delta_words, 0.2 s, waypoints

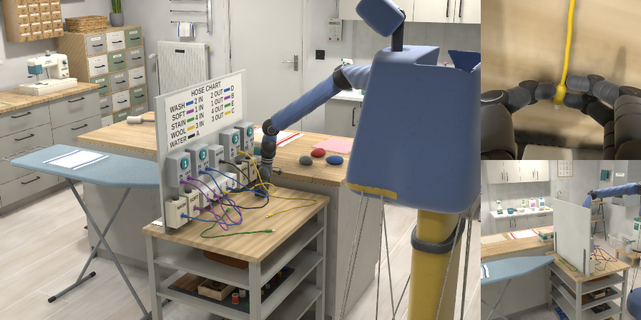R 86 1131 2801, -13 99 2, -37 -2 -93, 10, tips 0 -18 158, 15 16 158, -15 14 160. Base. Camera 1134, -1 32 95, 100 2 0

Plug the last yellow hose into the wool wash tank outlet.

R down 2 tipaway 0 open 2t500497500i500497502m500502500 B500500500
